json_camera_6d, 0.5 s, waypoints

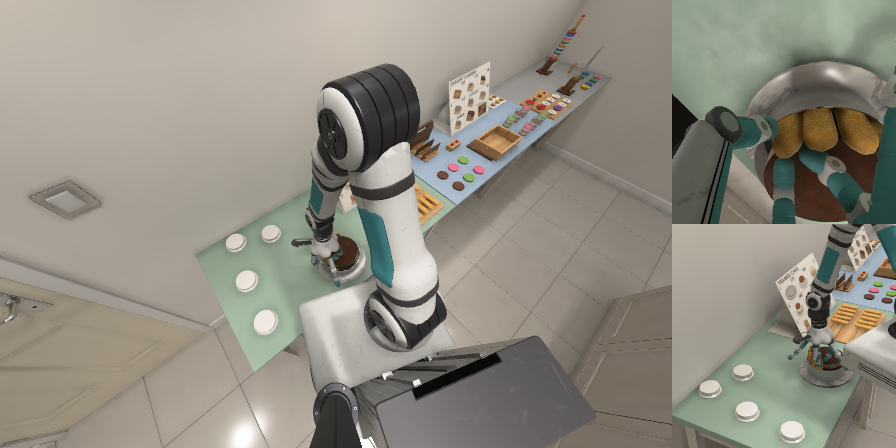R -35 132 853, 5 63 78, 77 -52 37, 25, tips 0 -21 147, 112 -36 130, 12 17 146, -12 16 147, -110 -36 131. Base. Camera 888, 0 -54 -84
{"arm": {"position": [-0.035, 0.132, 0.853], "rotation": [-0.634, -0.583, 0.508, 0.772, -0.517, 0.370], "gripper": 0.025, "thumb": [0.000, -0.021, 0.147], "index": [0.112, -0.036, 0.130], "middle": [0.012, 0.017, 0.146], "ring": [-0.012, 0.016, 0.147], "little": [-0.110, -0.036, 0.131]}, "base": [0.000, 0.000, 0.000]}

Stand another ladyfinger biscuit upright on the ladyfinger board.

{"arm": {"position": [-0.036, 0.116, 0.828], "rotation": [-0.634, -0.583, 0.508, 0.772, -0.518, 0.370], "gripper": 0.026, "thumb": [0.000, -0.021, 0.147], "index": [0.114, -0.037, 0.128], "middle": [0.013, 0.017, 0.146], "ring": [-0.012, 0.016, 0.147], "little": [-0.112, -0.036, 0.129]}, "base": [0.000, 0.000, 0.000]}
